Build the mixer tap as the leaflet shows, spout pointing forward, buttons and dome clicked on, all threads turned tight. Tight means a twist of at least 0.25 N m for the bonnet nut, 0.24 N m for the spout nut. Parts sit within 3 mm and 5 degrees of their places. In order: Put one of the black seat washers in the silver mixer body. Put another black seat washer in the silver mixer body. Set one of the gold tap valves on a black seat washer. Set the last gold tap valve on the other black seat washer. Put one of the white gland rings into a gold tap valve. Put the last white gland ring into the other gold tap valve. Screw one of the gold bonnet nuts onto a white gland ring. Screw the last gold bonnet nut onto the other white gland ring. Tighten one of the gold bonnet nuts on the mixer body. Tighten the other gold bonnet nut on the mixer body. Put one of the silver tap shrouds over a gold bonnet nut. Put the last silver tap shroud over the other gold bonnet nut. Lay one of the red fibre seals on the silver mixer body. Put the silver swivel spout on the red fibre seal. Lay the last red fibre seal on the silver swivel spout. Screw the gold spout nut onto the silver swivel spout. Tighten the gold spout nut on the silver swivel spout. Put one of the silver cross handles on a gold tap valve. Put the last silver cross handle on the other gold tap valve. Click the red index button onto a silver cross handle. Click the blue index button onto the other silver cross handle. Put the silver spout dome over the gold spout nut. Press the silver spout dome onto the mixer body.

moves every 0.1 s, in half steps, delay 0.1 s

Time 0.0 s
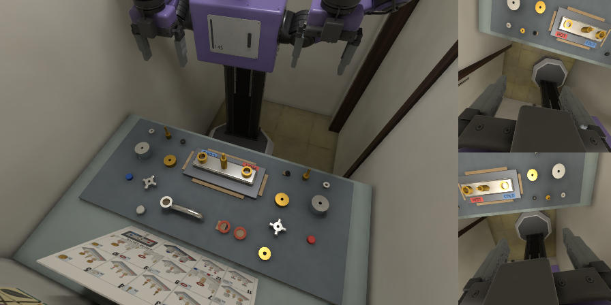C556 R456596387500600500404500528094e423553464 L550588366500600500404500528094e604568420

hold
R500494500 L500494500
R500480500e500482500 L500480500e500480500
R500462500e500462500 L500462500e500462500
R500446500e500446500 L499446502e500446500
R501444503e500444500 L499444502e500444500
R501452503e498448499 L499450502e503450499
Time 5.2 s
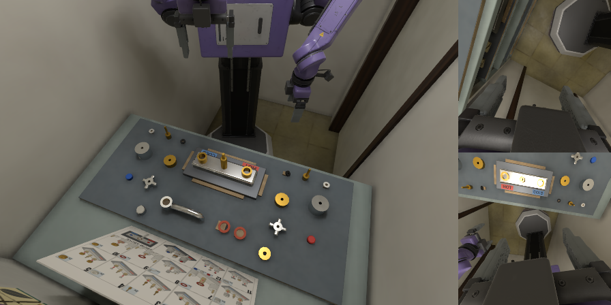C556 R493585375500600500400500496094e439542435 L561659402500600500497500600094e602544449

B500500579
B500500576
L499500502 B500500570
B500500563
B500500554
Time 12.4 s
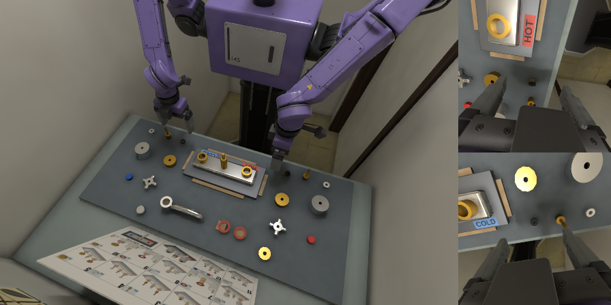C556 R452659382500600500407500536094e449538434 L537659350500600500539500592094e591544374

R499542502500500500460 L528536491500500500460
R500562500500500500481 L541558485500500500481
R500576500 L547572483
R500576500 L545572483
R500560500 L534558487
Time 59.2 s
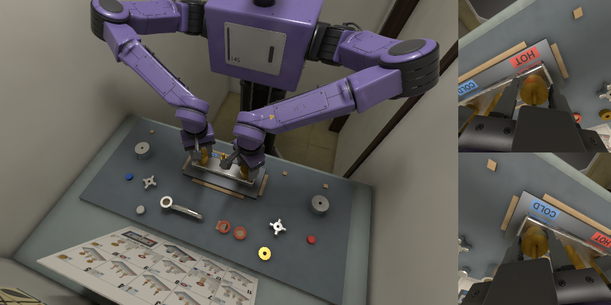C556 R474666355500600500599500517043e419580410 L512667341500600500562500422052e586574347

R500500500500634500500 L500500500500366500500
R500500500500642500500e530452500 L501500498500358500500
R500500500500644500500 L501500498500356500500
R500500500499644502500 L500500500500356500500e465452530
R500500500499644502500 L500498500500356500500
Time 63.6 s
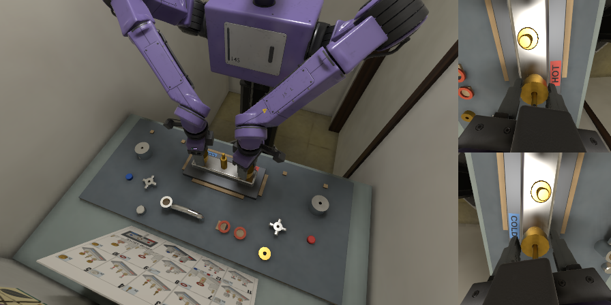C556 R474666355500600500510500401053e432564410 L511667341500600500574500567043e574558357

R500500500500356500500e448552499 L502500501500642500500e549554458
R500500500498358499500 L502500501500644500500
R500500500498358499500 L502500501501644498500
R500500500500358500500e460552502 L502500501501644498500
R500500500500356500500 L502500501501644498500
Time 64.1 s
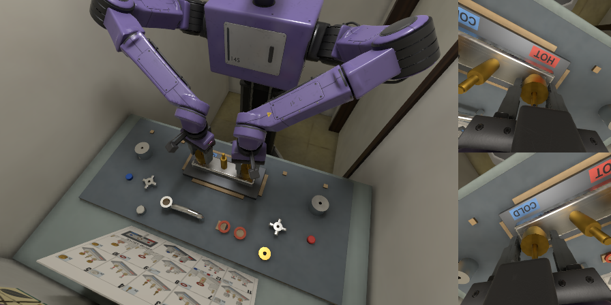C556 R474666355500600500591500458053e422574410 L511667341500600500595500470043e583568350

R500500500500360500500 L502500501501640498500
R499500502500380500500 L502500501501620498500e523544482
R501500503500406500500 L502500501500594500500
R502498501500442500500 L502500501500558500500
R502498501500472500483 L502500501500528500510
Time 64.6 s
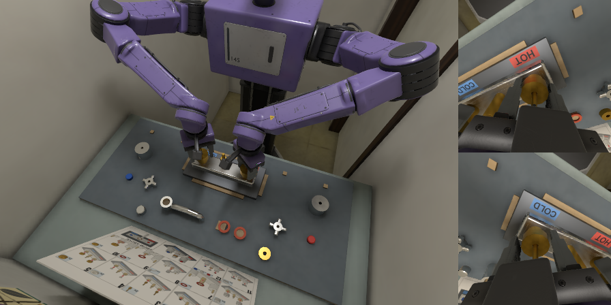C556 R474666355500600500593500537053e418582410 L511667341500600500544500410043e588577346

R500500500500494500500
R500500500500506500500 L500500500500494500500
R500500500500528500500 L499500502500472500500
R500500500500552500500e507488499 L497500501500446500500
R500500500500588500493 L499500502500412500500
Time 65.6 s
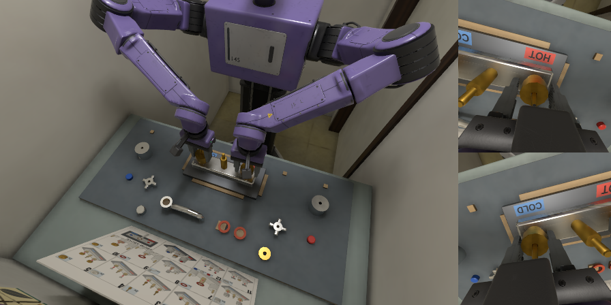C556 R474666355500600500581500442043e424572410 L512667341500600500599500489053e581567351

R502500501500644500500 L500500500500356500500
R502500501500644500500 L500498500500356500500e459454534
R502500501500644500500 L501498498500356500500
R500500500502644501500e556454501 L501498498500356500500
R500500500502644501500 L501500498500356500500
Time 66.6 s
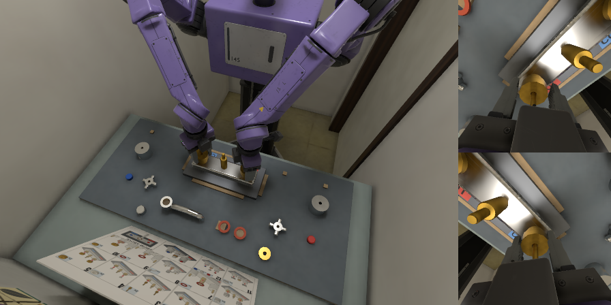C556 R474666355501600500409501459043e448554410 L511667341500600500460500592053e560550369

R500500500502642501500 L501500498500356500500
R500500500501638503500e571484503 L500498500500362500500
R500500500501620503500 L500498500500380500500
R500500500501594503500 L500500500500406500500
R500500500499558502500 L500500500500442500500
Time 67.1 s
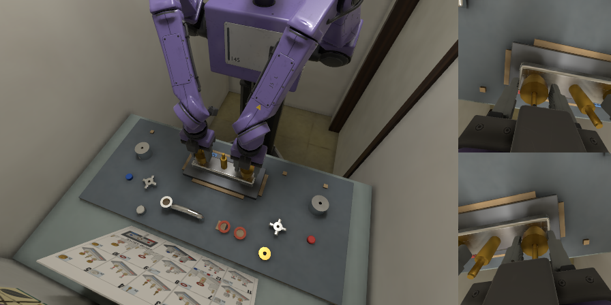C556 R474667355501600500412501548043e461550411 L512667341500600500402500522053e550547379

R500500500499528502510 L500500500500474500483
R500500500499508502500 L500500500500494500500
R500500500501494503500 L500500500500508500500
R500500500502474501500 L500500500500526500500
R500500500500452500500 L500500500500548500493
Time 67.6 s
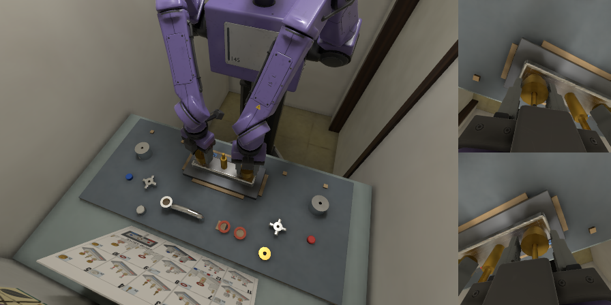C556 R474667355500600500417500555053e463550411 L511667341500600500401500515043e549547379

R500500500500422500500 L500500500500580500500
R500500500500398500500 L500500500500606500500e545506458
R500500500500380500500 L500500500500624500500
R500500500500374500500 L500500500500630500500
R500500500500374500500 L500500500500632500500
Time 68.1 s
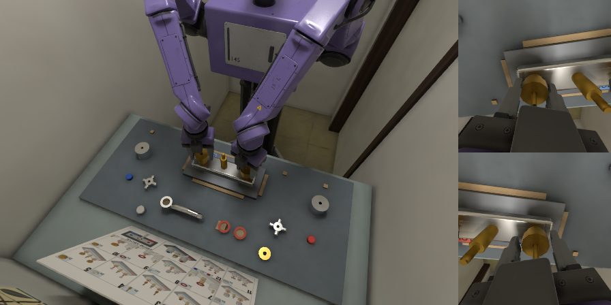C556 R474667355500600500401500487053e453552411 L511667341500600500436500577043e557549372

R500500500500374500500e430528495 L500500500502632501500
R500500500500374500500 L500500500502632501500
R500500500500372500500 L500500500502632501500
R500500500500372500500 L500500500502632501500
R500500500500372500500 L500500500502628501500
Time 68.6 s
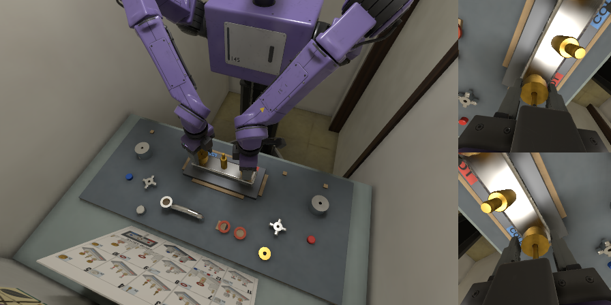C556 R474667355500600500451500413053e439558410 L511667341500600500527500596043e568553362

R500500500500374500500e442544498 L500500500500610500500e546536461
R500500500500376500500 L500500500500586500500
R500500500500394500500 L500500500500552500500
R500500500500416500500
R500500500500450500500
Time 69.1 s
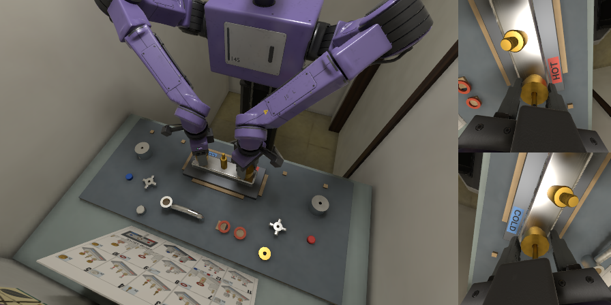C556 R474667355500600500531500405053e429566410 L511667341500600500574500568043e574559357

R500500500500476500500
hold
hold
hold
hold
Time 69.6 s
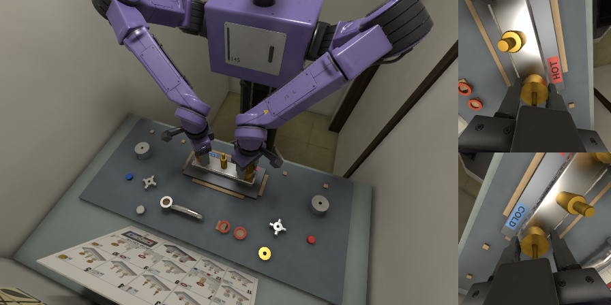C556 R474667355500600500541500409053e428567410 L511667341500600500575500567043e575559356

hold
hold
R499502502
hold
hold
R500500500 L500500500500502500500
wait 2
L500500500500518500500
L500500500500530500500
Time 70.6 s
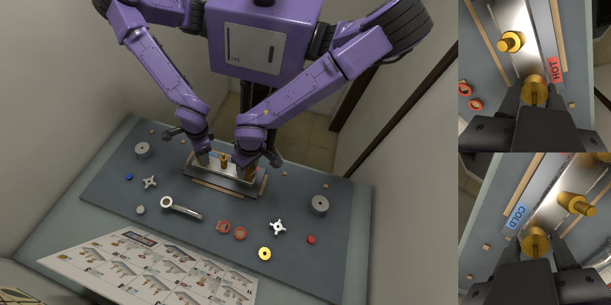C556 R474667355500600500540500409053e428567410 L511667341500600500576500565043e575559356

L500500500500530500500
hold
hold
hold
hold
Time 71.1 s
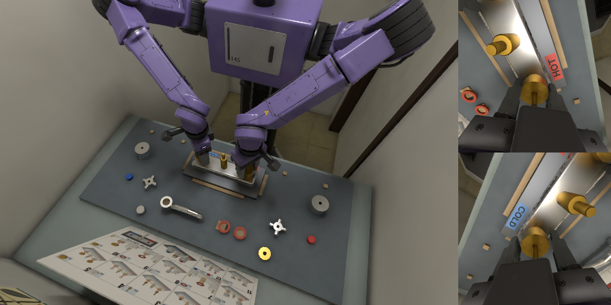C556 R474667355500600500540500409053e428567410 L512667341500600500583500556044e576560355

R500500500500500500483 L499500502500504500510
L499500502500504500509
hold
hold
R500500500500510500491 L502500501500490500500
R500500500500528500500 L502500501500468500500
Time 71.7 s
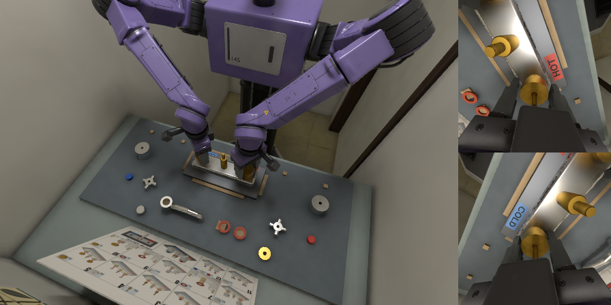C556 R474667355500600500540500409044e428567410 L511667341500600500583500555053e576560355

R500500500500558500500 L500500500500434500500
R500500500500588500500e530472502 L500500500500400500500
R500500500500610500500 L501498498500376500500
R500500500500620500500 L500498500500364500500
R500500500500622500500 L500498500500360500500e448468543
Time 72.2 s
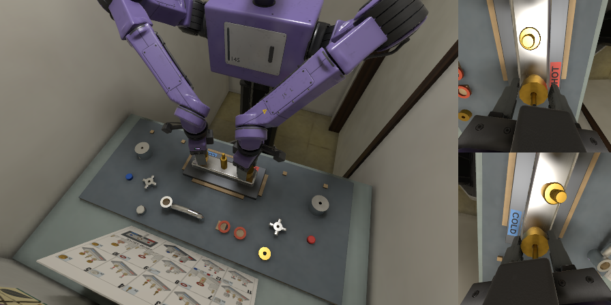C556 R474667355500600500489500401044e435562410 L512667341500600500538500592053e568554362

R500500500499622502500e555464500 L500500500500358500500
R499500502499624502500 L501500498500358500500
R499500502502624501500 L501500498500360500500
R500500500500614500500 L500500500500360500500
R500500500500594500500 L500498500500360500500
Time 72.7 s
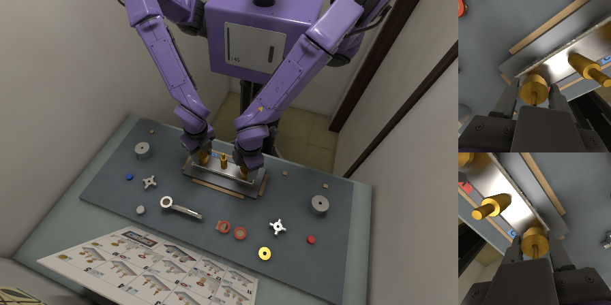C556 R474667355500600500416500446044e447555410 L512667341500600500441500580053e557549372

R500500500499564502500 L500500500500372500500
R500500500499536502500 L498500499500394500500
L500500500500426500500
L500498500500458500500
hold
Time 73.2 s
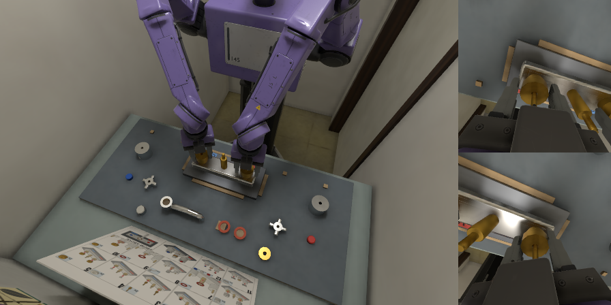C556 R474667355501600500402501481044e451553410 L512667341500600500401500514053e549547379

L500500500
hold
hold
R500500500499518502500
R500500500499534502500
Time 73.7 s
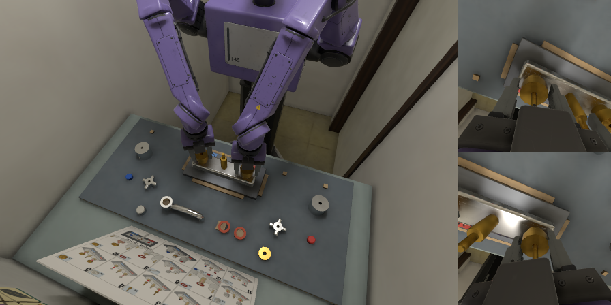C556 R474667355501600500402501482044e451553410 L511667341500600500400500510053e549547379

R500500500499534502500
hold
hold
hold
hold
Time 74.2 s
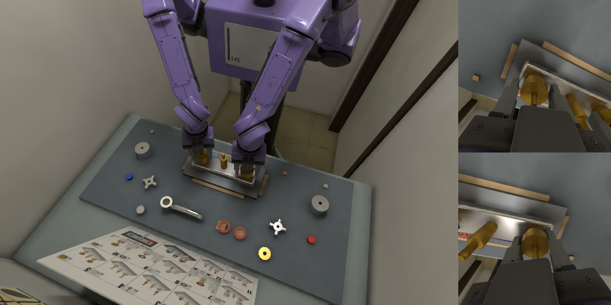C556 R474667355500600499400500495044e454552410 L511667341500600500400500510053e549547379

R499500502501504498510
R499500502501504498508
hold
hold
R500494500 L500494500
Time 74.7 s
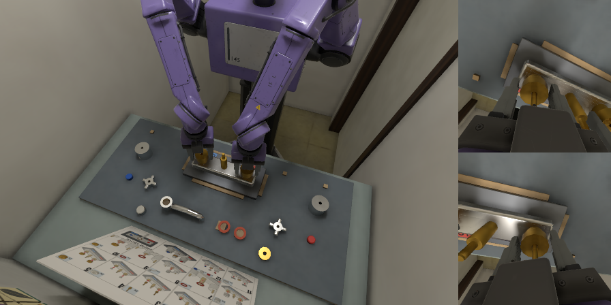C556 R474667355500600500400500497052e454552410 L511667341500600500401500510053e549547379

R502482501 L502482501
R502462501 L502462501
R502440501 L501440503
R497430501500500500516 L503428499500500500516
R490432502 L511428496500502500500
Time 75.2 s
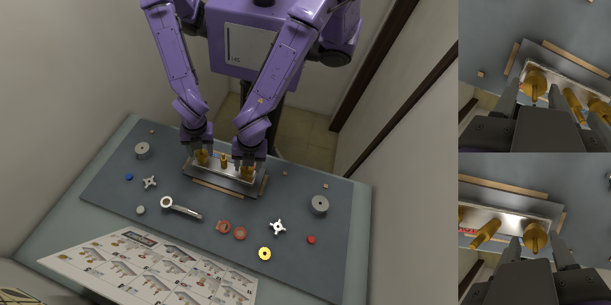C556 R474659355500600500400500497060e453548415 L512659341500600500401500510054e553544383

R473446508500506500500 L531444485500506500500
R446462513502512501500e469484536 L558462473500508500500
R417482520502518501500e456488535 L586484459500512500500
R393500525502522501500e448494534 L607500451500514500500
R381514528500524500500e447500531 L616514446500516500500
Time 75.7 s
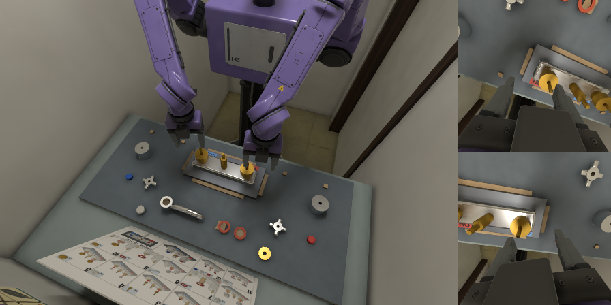C556 R462651358500600500400500506068e446545422 L524651335500600500401500516069e564540383

R375526530500524500500e449506526 L620524446500516500500
R377532531500524500500e449510521 L620532446500516500500
R378538529499524502500e450514515 L620538446501516498500
R382544529501524503500 L617544447499516497500
R385548528501524503500 L612548449499514497500
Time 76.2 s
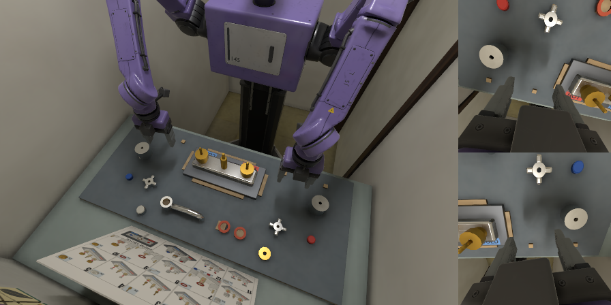C556 R436658364501600500403501523068e435547427 L549658324499600500404499528069e579542374

R397548527502522501500 L602550453498514499500
R412546522500518500500 L586550459498510499500
R436540516499512502500 L565544472498508499500
R460532511499508502500 L541534481
R478522506 L521524492
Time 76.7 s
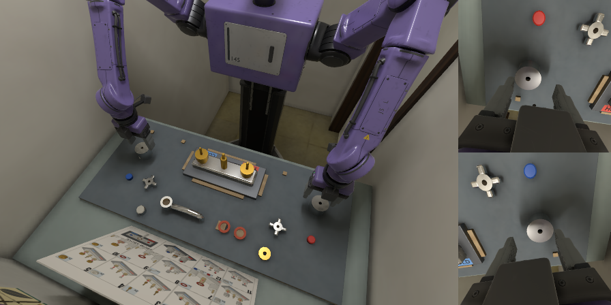C556 R419667369500600500406500535068e428552426 L566667316499600500406499535069e587548367

L508512497500502500500
hold
R500502500
hold
hold
R500508500 L501508498
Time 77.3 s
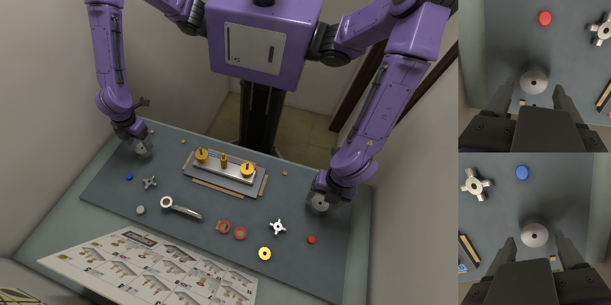C556 R418669369500600500407500536068e427553426 L567669316499600500407499536069e588549366

R502518501 L501518498e499512488
R502532501 L501534498e495520481
R500542500 L501542498e493524475
R500540500 L501540498e493522477
R500530500 L500530500e493516482
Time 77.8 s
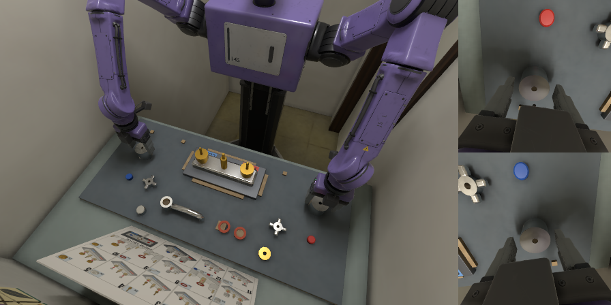C556 R418675369500600500407500536068e426556422 L567675315500600500407499536069e587553362

R500518500 L500518500e496510489
Le498504495
hold
R500500500500500500478 L500500500499500497478
hold
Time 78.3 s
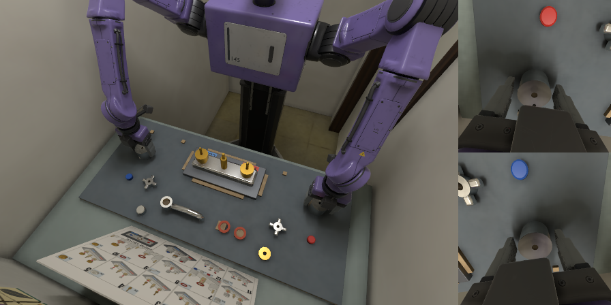C556 R418677369500600500407500536060e426557421 L567677315500600500407500536060e586554360

hold
L499500502500500500500
hold
L500500500500500500494
hold
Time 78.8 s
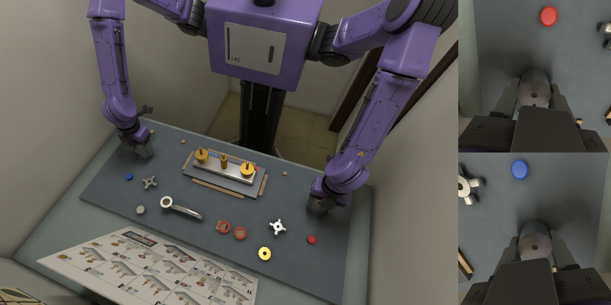C556 R418677369500600500407500536051e426557421 L567677315500600500407501536052e585554361

hold
R500490500 L500488500
R503476499 L497474501
R514454498 L485452509
R531438494 L469434517
R558424488 L444422528e492458549
R578422482 L423420536e481458553
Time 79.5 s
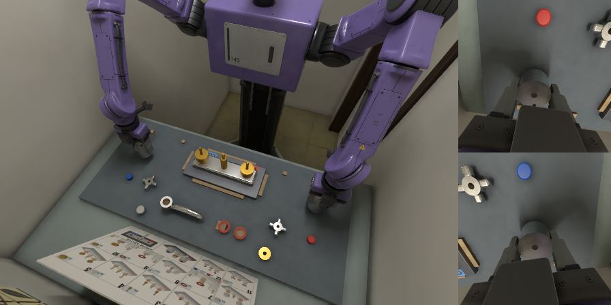C556 R421670368500600500407500536051e430552425 L564669317501600499407501536052e584548367

R595424478 L406424544502500501500e470460553
R603430475 L399430545
R607434475e552470505 L395436550
R610440474e553476504 L392440551
R612444473e553480499 L390444552
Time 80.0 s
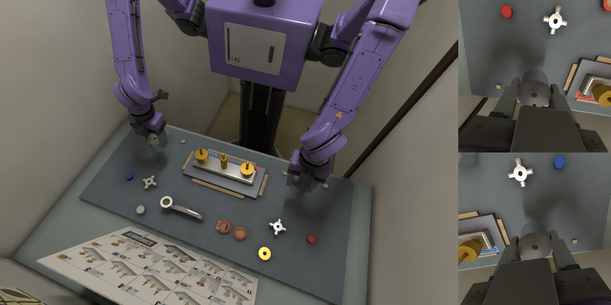C556 R441655363500600500407500536051e442544427 L544654326501600500407501536052e576541378

R614448474 L390448552
R612452473 L388454551
R610460474 L392462551
R596470476 L404472545
R581482481 L418482538
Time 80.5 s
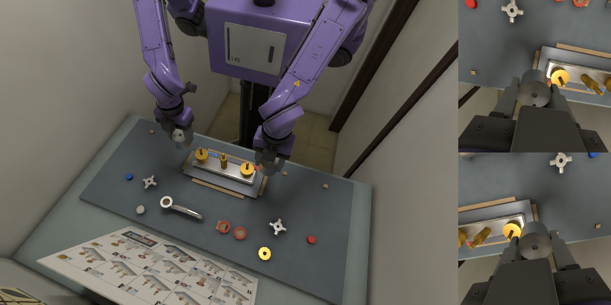C556 R464645358500600500407500536051e454541425 L522644336501600500407501536052e566538385

R556494487 L442496527
R536504492 L462506516
hold
R507504499
hold
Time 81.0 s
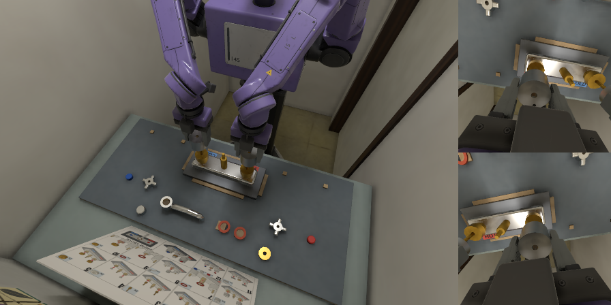C556 R474644355500600500407500536051e458542423 L512644341500600500407500536052e561539386

hold
R500510500 L500512500
R500522500 L500524500
R500530500 L500530500
R500534500 L500532500
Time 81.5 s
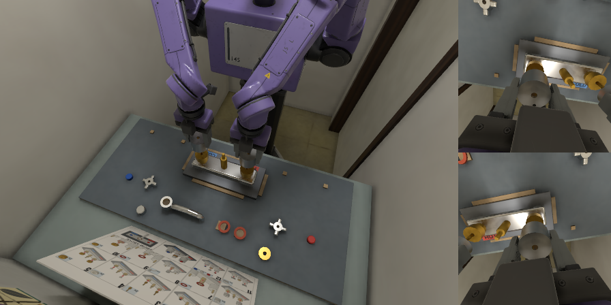C556 R474647355500600500407500536051e458543421 L511647341500600500407500536052e560540385

R500544500 L500542500
R499558502 L500560500
R499574502 L500574500
R500580500 L500582500
R500570500 L500570500
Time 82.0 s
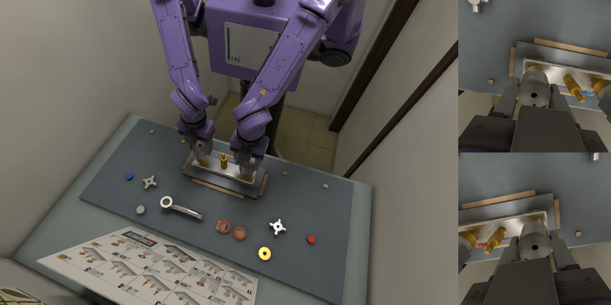C556 R474659355500600500407500536051e460547415 L511659341500600500407500536052e555544380

R500552500 L500552500499500502500
R499528502 L501528503
R499512502
hold
hold
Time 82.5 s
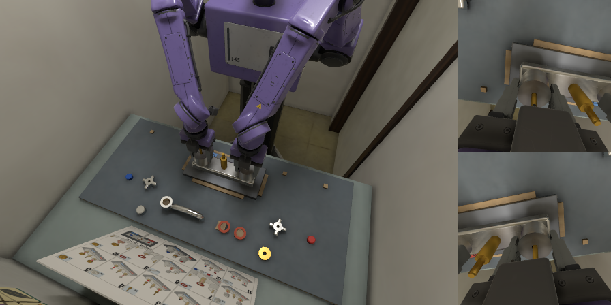C556 R474666355500600500407500536051e460550411 L511666341500600500407500536052e552547377

hold
R500502500500500500510 L500502500500500500510
hold
hold
hold
R500496500 L500496500
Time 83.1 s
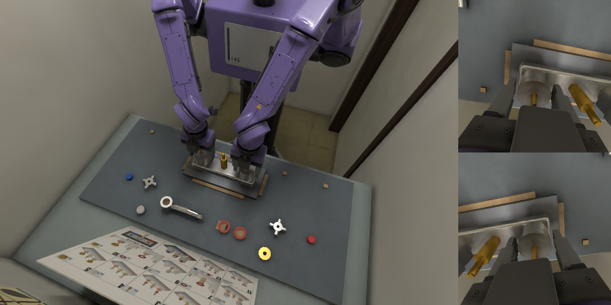C556 R474666355500600500407500536061e460550411 L511666341500600500407500536062e552547377

R500486500e492494508 L500488500
R500472500e492488514 L500474500
R500456500500502500500e492482523 L500458500
R499444497500504500491e494478528 L499446497500502500490
R492448488499516502500e499484522 L498450484500510500500
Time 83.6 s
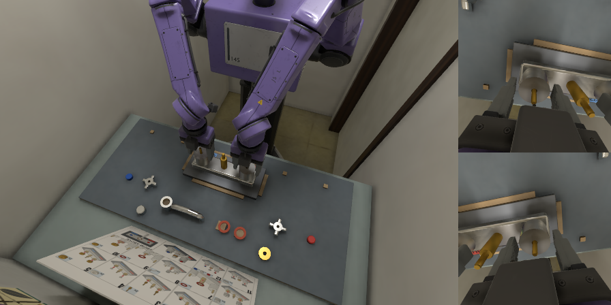C556 R474660355500600500407500536053e459548414 L511661341500600500407500536052e554545380

R484462476499528502500e506494507 L496464465500518500500
R478482466499540502500 L492486444500530500500
R474496460499546502500 L489504425500538500500
R473504457499548502500 L488518418500544500500
R472508459499548502500 L489526416500546500500
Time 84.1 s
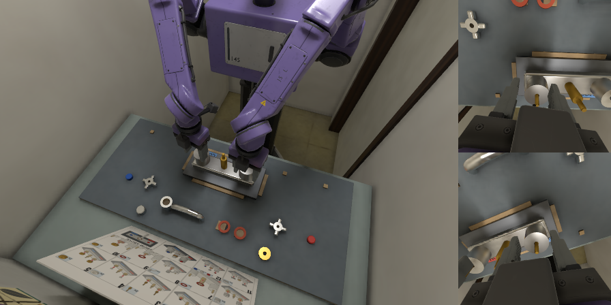C556 R470656349499600500420499560052e461548414 L510657330500600500416500555052e557548373

R472508459499548502500 L491530417498546499500
R471512461499548502500 L491534417498546499500
R472512459499548502500 L489538416498546499500
R472514459498548504500e501528472 L488542418500546500500
R472514459498548504500e492530473 L488546418500546500500
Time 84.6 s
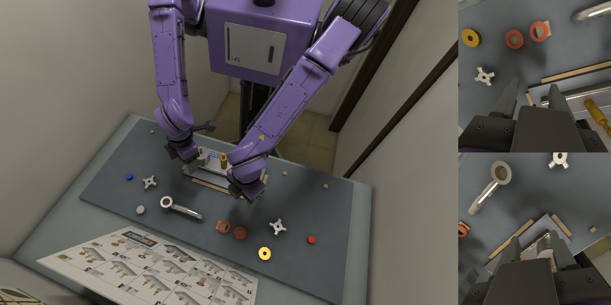C556 R464658340497600500445499584052e464553408 L507665312500600500439500579052e557561359

R474516460498548504500e491532472 L488548418499544502500
R473516462499548502500e484534471 L487548425497542501500
R474516460499548502500e486536472 L490546434497536501500
R472516459499548502500 L492540453497526501500
R472518459498548504500e491540472 L495530472499516502500
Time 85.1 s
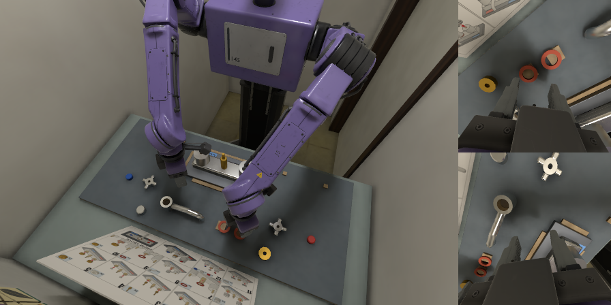C556 R458661332496600501478498597052e461561402 L505674297500600500464500593052e556577350

R471518461498548504500e487540475 L497518488
R473518462497546503500
R473518462497548501500
R473518462497548501500
R474518460499548502500 L500500500
